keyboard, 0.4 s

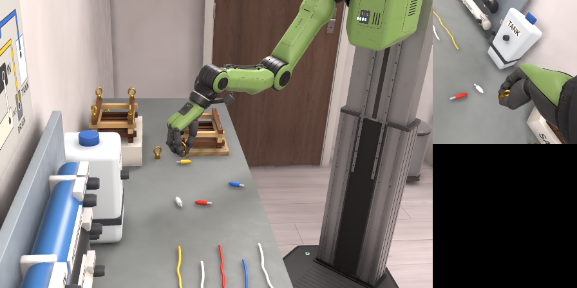R -65 650 1300, -1 100 1, -81 0 -58, 5, tips 14 37 124, 24 56 126, 6 57 125, -10 43 55. Base. Camera 784, 2 43 90, 100 -5 0

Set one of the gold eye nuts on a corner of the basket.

> d84 r16 s11 q10 x5
